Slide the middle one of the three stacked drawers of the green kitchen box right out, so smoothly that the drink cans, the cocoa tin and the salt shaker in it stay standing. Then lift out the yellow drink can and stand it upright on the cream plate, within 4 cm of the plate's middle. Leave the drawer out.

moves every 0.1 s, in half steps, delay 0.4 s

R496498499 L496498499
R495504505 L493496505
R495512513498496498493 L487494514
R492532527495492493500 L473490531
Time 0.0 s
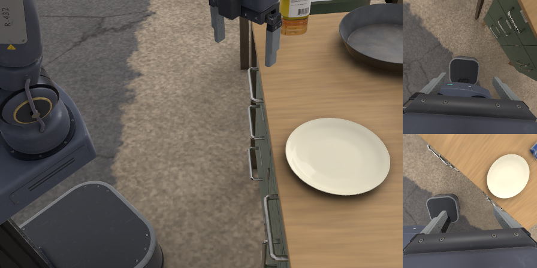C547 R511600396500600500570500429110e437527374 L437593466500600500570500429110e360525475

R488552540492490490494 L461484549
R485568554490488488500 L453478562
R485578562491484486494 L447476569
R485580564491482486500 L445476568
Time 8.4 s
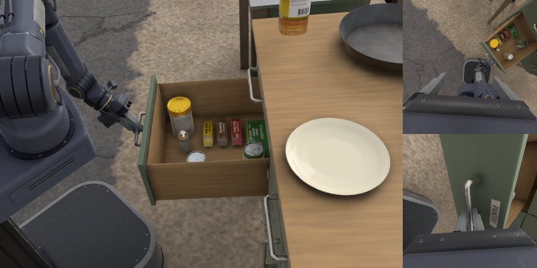C547 R432715461564575482576435500012e386594468 L403578511500600500570500429110e330524483

hold
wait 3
R498498500
R500498498
R494488499
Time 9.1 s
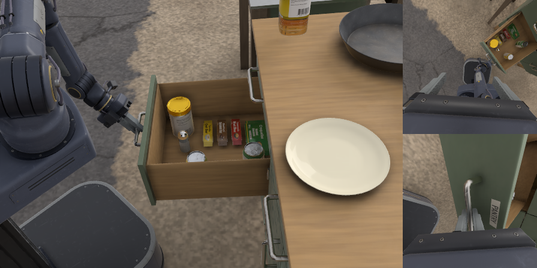C547 R432715461564575482576435500012e386594468 L404578511500600500570500429110e330524483

R488470500500500502509
R483442494498496508500
R485416485497492516508
R493402472497490524500e551374470
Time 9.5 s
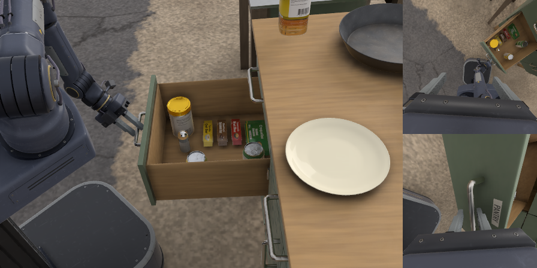C547 R430715461563575482576436500031e385594468 L403578511500600500570500429110e330524483

R510400463496488528509
R536412454494486529500
R561434451494486529508
R581466453494486529500
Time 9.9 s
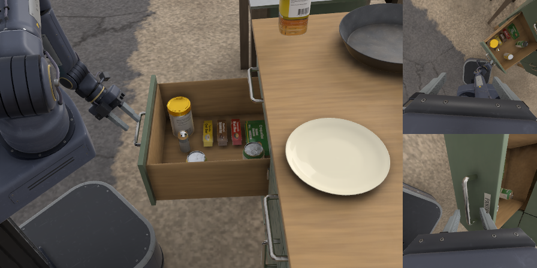C547 R427705460559579483580440503048e387581466 L404578511500600500570500429110e331524483

R596488452494486529508
R599506455494486529500
R601510457496486530509
R600512461496486528500
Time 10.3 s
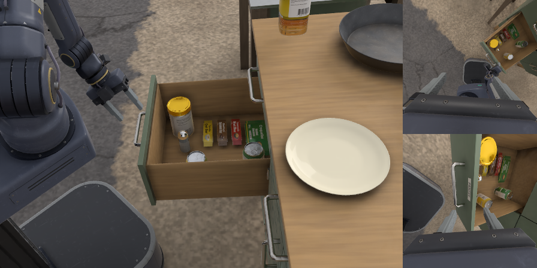C547 R433687452543589485590458513065e405557456 L404578511500600500570500429110e331524483

R601516457496486528506
R592532458495486525500
R581552462496488522500
R553576470497492514500
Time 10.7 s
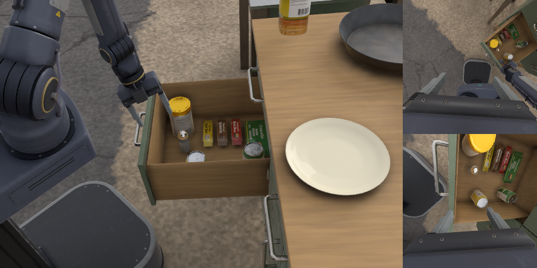C547 R453687443524596485595479523082e437552446 L404578511500600500570500429110e330524483

R526588481
R508574489
R503548495
R500522498
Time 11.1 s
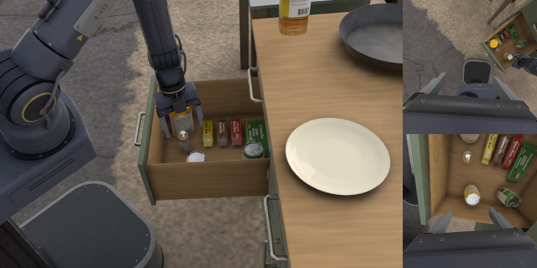C547 R473693435508598484595498532088e468560424 L404578510500600500570500429110e330524483

R498506500
R498500500
hold
R500500498
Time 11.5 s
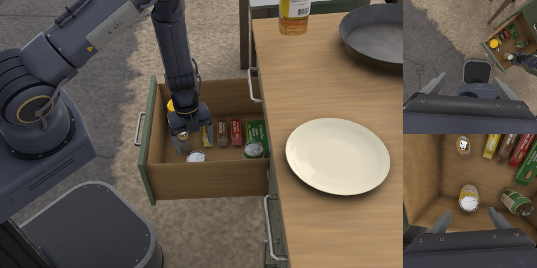C547 R477708432505598483594501534088e473574427 L404578511500600500570500429110e330524483

R498510498
R499526496
R497546495
R497562493
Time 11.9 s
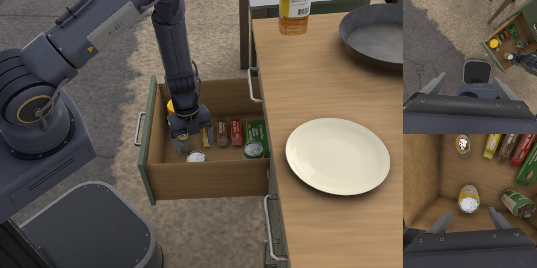C547 R477709432506598483594500534088e473574428 L404578510500600500570500429110e330524483

R497566493
R497558493
R497540495
R499526496
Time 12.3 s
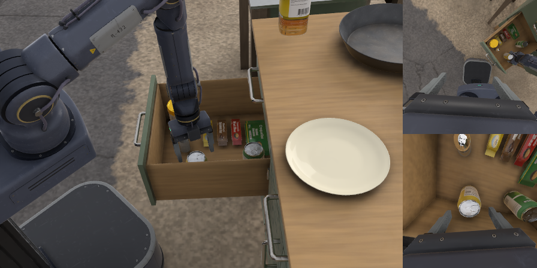C547 R477716432506598483594500534088e473579431 L404578510500600500570500429110e330524483

R500510498
hold
hold
R498498500500500500492
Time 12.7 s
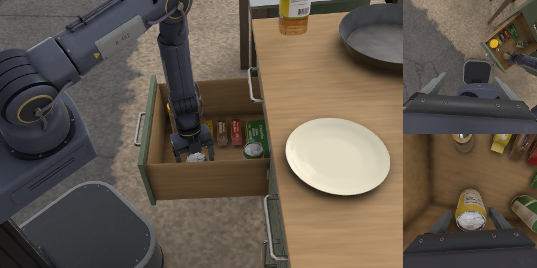C547 R477727431506598483594500534088e473591436 L404578511500600500570500429110e330524483

hold
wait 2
R500500498500500500492
hold
R498498500500500500492
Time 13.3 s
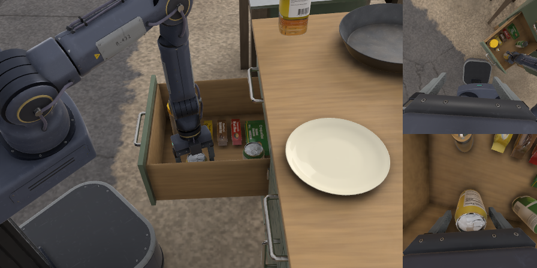C547 R477728430506598483594500534088e473592437 L404578511500600500570500429110e330524483

R498498500
R498498500500500500492
hold
R498496500
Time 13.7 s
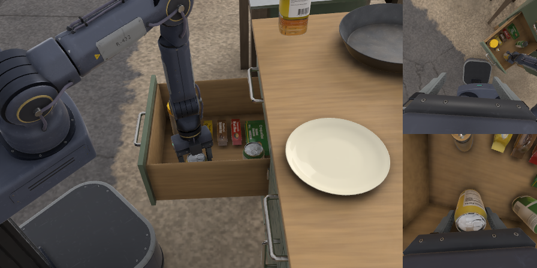C547 R477728430506598483594500534072e473592436 L404578511500600500570500429110e330524483

R498488500
R500474500
R500450500
R498426500
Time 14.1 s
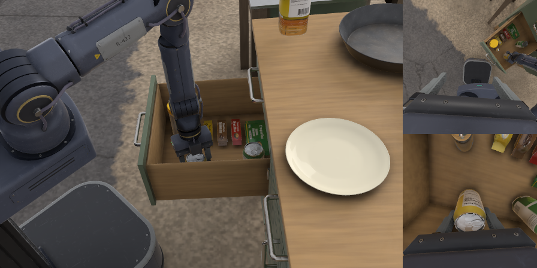C547 R477728430506598483594500534066e473592436 L404578510500600500570500429110e330524483

R498402500
R498392498e497404444
R498388500500498500500e496404432
R500388498e489408426
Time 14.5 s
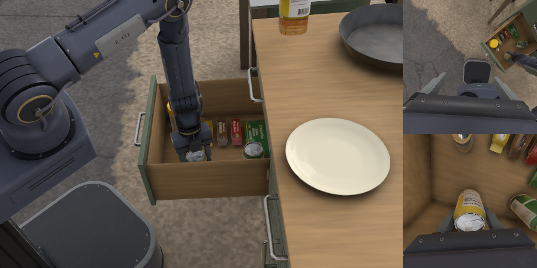C547 R477724430505598483594501534066e473588435 L404578511500600500570500429110e330524483

R500386498500496500500e481412423
R503386496e475416421
R510390492500496500500e472426419
R520392484
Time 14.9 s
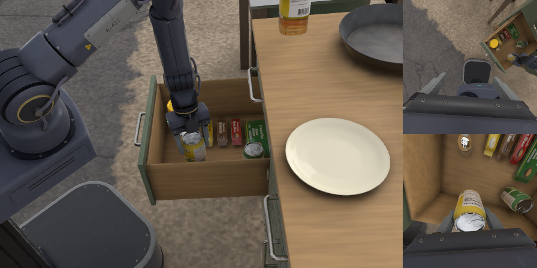C547 R477703431506598483594500534066e472568424 L404578510500600500570500429110e330524483

R532400474500496500500
R544402466
R550408463500496500500
R553408460
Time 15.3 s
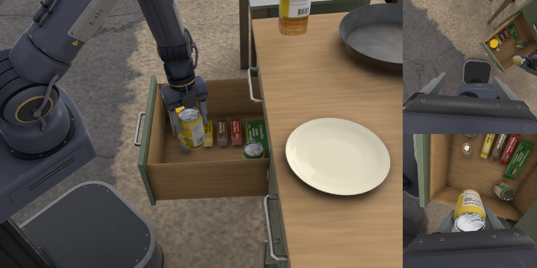C547 R478679430506598484593500537066e467550408 L404578510500600500570500429110e330524483

R553412460500496498500
R558412457500496498500
R558418455
R563422452500498500500
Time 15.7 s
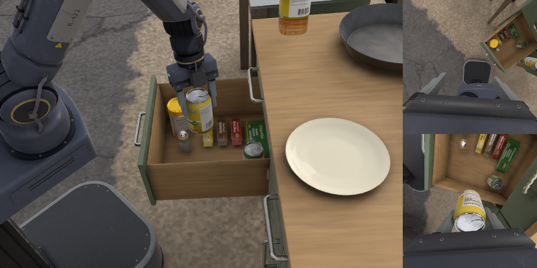C547 R486659423506598484592501539066e460539391 L404578510500600500570500429110e330524483

R570426447500496500500
R572434445
R575444442500496498500
R578452438500496498500
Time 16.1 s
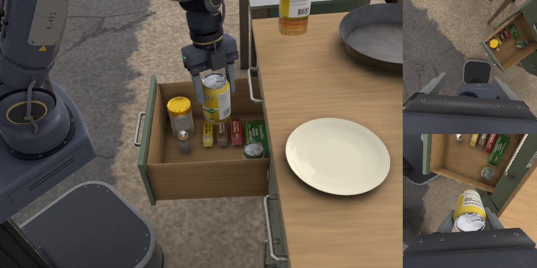C547 R498642415507598484591500541066e452534380 L404578510500600500570500429110e330524483

R583464435498496498500
R585476436498496500500
R585486436500496500500
R587492432500496498500
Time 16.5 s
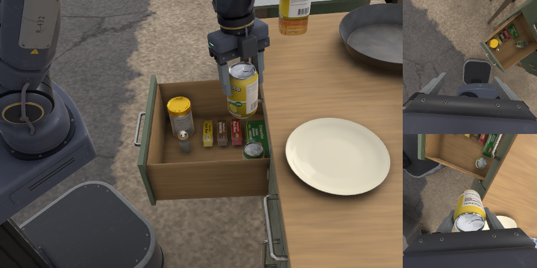C547 R513628403507599485590500544066e450533376 L404578510500600500570500429110e330524483

R587498434
R585500436498496498500
R577506442
R561510451500498498500
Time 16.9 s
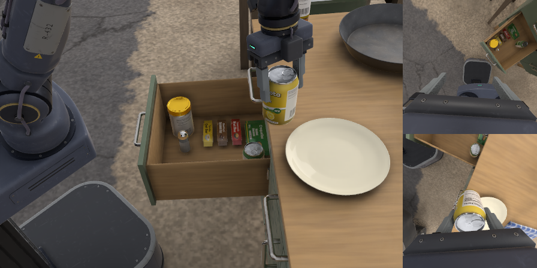C547 R531623390507599485589501546066e457538375 L404578510500600500570500429110e330524483

R539510467
R522508482
R507502493
R500498498
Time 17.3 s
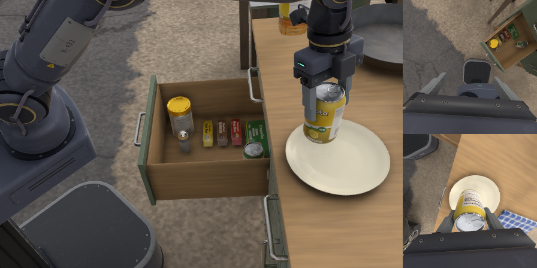C547 R549624377508599485587500549066e468549374 L404578510500600500570500429110e330524483

hold
R498496502500498500500
hold
hold
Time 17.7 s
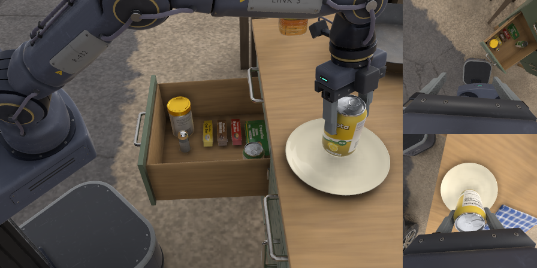C547 R555627372508599485587500549066e473555374 L404578510500600500570500429110e330524483

hold
hold
R496494501
R495492503
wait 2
R496496499
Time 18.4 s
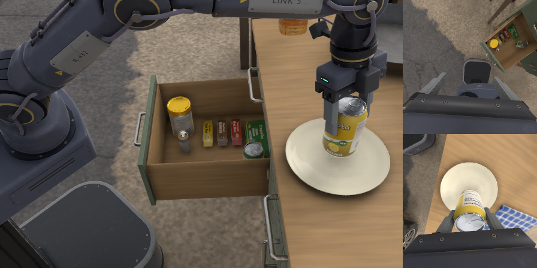C547 R556627372509599485587500550066e473555374 L404578510500600500570500429110e330524483

hold
R496502499
R496514499
R496526499
R498532502
R498526502
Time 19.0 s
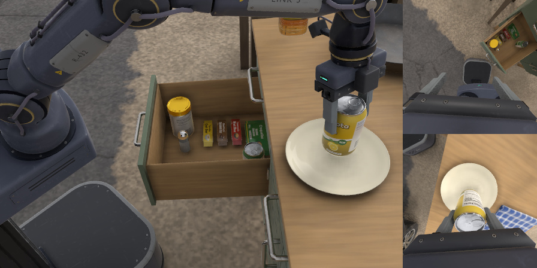C547 R555627372509599485587500550066e473555374 L404578510500600500570500429110e330524483

R496518501
R496508499
hold
hold
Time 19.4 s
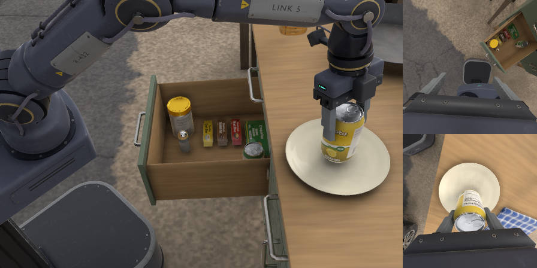C547 R555632372509599485587500550066e474556373 L404578510500600500570500429110e330524483

hold
R498502500500500500522
hold
hold
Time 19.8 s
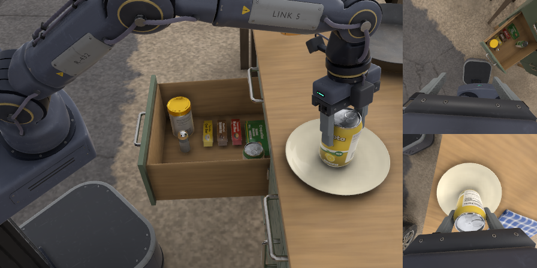C547 R555635372509599485587500550066e474557373 L404578510500600500570500429110e330524483

hold
hold
hold
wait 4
R496488501
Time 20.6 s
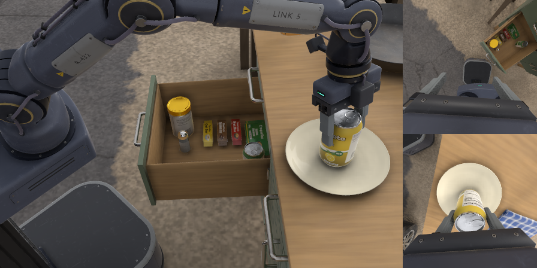C547 R555635372508598485587500549074e475557374 L404578510500600500570500429110e330524483

R495476503
R495452505
R494424507
R492404509
R490400510
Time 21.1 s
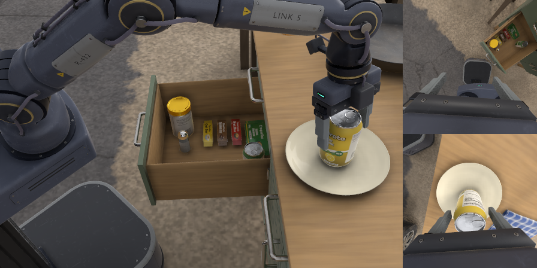C547 R555635372508599485587500550088e475557373 L404578510500600500570500429110e330524483

R492416509
R495440505
R495464503
hold
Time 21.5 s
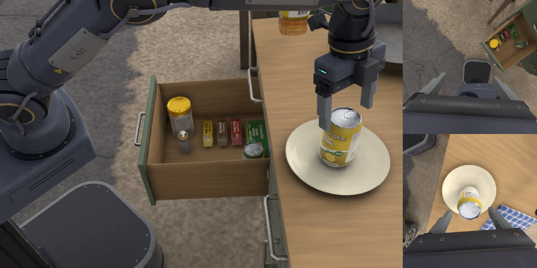C547 R554621373509599485587500550088e472553374 L404578510500600500570500429110e330524483

hold
hold
R498498500
hold
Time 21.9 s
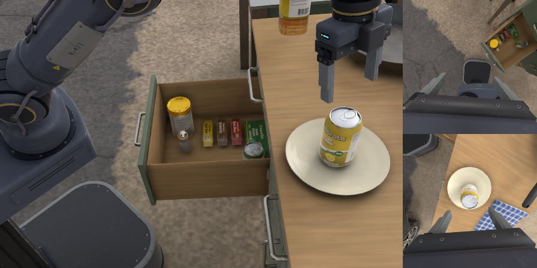C547 R554608375509599485587500550088e470551376 L404578510500600500570500429110e330524483

hold
hold
hold
hold
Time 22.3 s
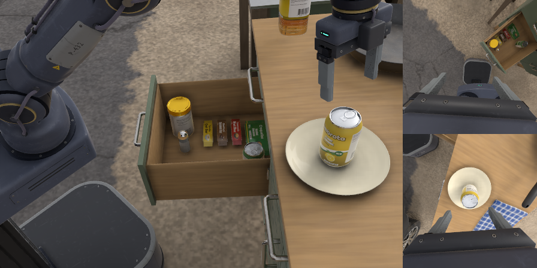C547 R554608375508599485587500550088e470551376 L404578510500600500570500429110e330524483

hold
hold
hold
hold
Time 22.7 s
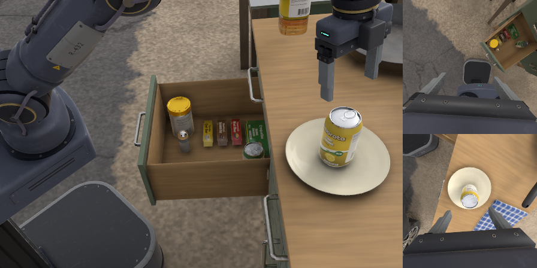C547 R554608375508599485587500550088e470551376 L404578510500600500570500429110e330524483

done
